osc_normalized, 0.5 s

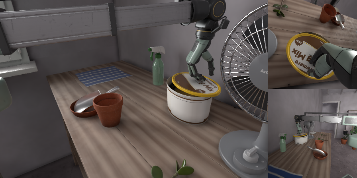R 744 495 149, 48 13 -87, -84 -22 -50, 18, tips 15 30 124, 21 63 125, 4 63 126, -12 63 122. Camera 644 -182 390, -25 88 -41, 97 24 -6

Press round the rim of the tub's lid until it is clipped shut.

[0.001, -0.001, -0.037, 0.000, 0.000, 0.000, 0.62, 0.000, 0.000, 0.000, 0.000, 0.000, 0.000, 0.000, 0.000, 0.000, 0.000, 0.000, 0.000]
